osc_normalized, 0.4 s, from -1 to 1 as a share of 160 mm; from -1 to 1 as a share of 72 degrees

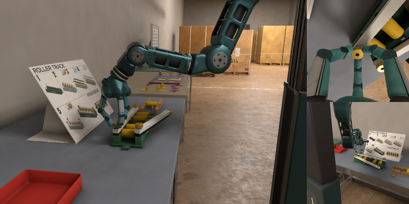R 493 194 82, 0 0 -100, -98 -22 0, 22, tips 0 -21 152, 16 9 152, -16 9 152. Base. Camera 144 941 349, 27 -93 -23, -96 -28 0

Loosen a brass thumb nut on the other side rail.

[0.000, 0.000, 0.000, 0.000, 0.000, 0.000, 0.58, 0.000, -0.063, 0.013, 0.057, 0.043, 0.014, -0.058, 0.050, 0.016, 0.000, 0.000, 0.000]
